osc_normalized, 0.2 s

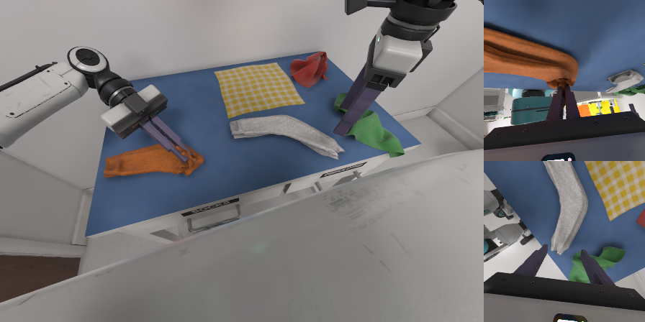R 336 -344 862, 0 0 -100, 71 -71 0, 84. L 395 37 797, -66 -49 -57, 60 -80 0, 7. Base. Head -19 58. Camera 135 -22 1135, 50 -17 -85, -32 -95 0

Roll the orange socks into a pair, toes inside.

[0.000, 0.000, 0.000, 0.000, 0.000, 0.000, -0.31, 0.024, 0.018, -0.008, 0.000, 0.000, 0.000, 0.92, 0.000, 0.000, 0.000, 0.000, 0.000]
